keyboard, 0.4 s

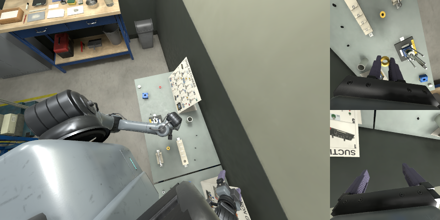R 342 671 -172, 57 71 42, -60 0 80, 94. L 49 789 140, 0 100 0, -92 0 40, 24. Base. Head 53 71. Camera 1025, 0 95 32, 100 0 0

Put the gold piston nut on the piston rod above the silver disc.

L> x9 B 24 -15 12.3
